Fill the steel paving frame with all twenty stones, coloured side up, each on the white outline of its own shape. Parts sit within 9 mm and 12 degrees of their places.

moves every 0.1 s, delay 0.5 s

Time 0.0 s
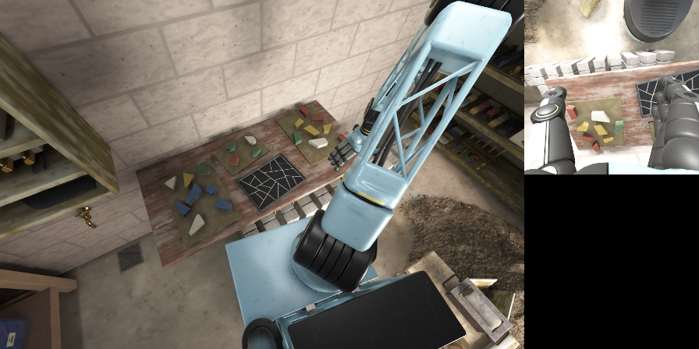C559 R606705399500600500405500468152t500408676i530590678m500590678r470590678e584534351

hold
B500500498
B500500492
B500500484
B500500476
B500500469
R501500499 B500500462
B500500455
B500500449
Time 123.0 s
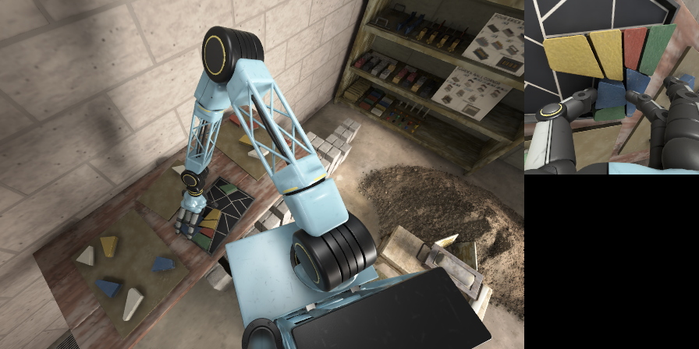C559 R424744338482594471466466412045t500464676i530595676m500533678r470594677e484576377

Rt500499500m500500499
Rt500498500m500501499
Rt500497500i500511494m500504500r500511494
Rt500497500i500517490r500519489
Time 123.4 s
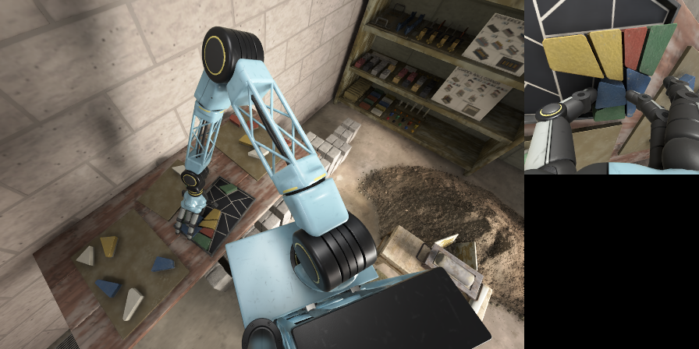C559 R424744338482594470466466412048t500463676i530596676m500534679r470594677e484576377

Ri500516490r500520488
Ri500516489r500518488
Ri500513490m500501500r500513491
Ri500509492r500508494
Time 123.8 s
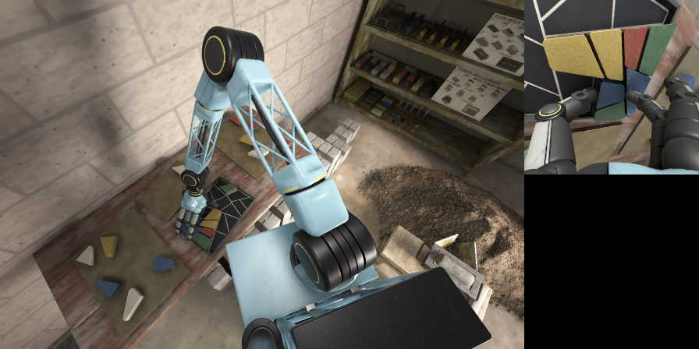C559 R424744338482594471466466412050t500462676i530596676m500535678r470594676e484576377

Ri500505495r500504497
hold
Rt500499500i500502499
R501494500t500495500m500504500r500501499
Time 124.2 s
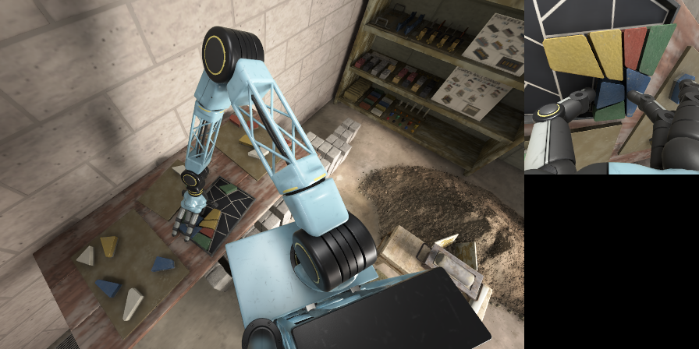C559 R424744338482594470466466413055t500460676i530617663m500538678r470618662e484576377

R500485501t500492500m500508500
R497475506501501499500t500492500r500502498
R494469514502502499500m500505500
R487472527503504498500
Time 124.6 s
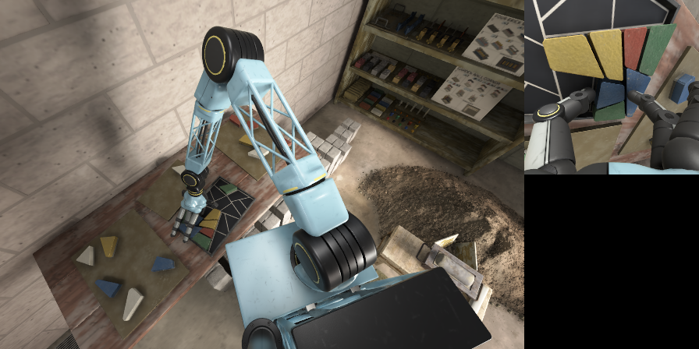C559 R424744338482594470466466413056t500460676i530624657m500539678r470623658e484576377

R480480541504506497500
R474489551505506496500
R473497555506507495500r500503497
R473500556506507495500
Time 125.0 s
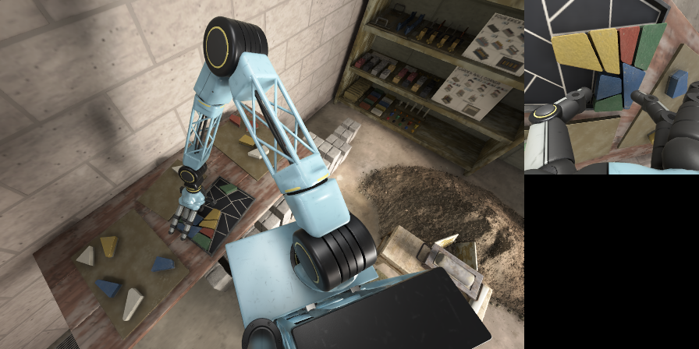C559 R423736340482594472465467412070t500453676i530625657m500545678r470623659e486571376

R472501557506507495500e479511494
R472501558506507495500e477515495
R472502557506507495500e477519496
R473505554506506496500e476523497
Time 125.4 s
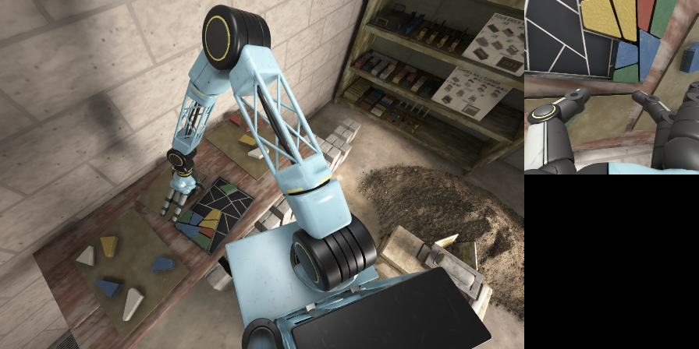C559 R414729359485597479456475414072t500451676i530625657m500547678r470623659e487564373

R475509550506506496500
R480510542505506496500
R485511531504505497500
R491509519504503498500
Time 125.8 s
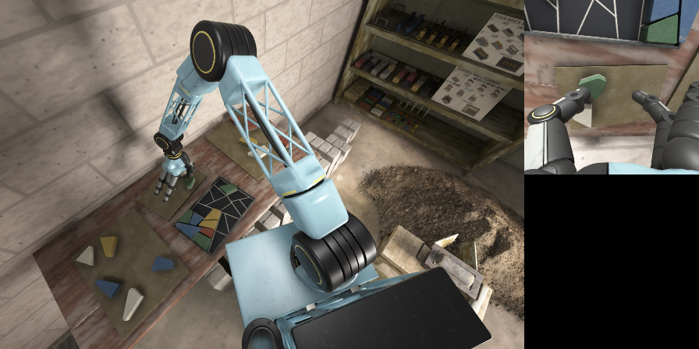C559 R402729384491599488445485418073t500451676i530625657m500547678r470622659e480570372

R496507509
hold
hold
hold
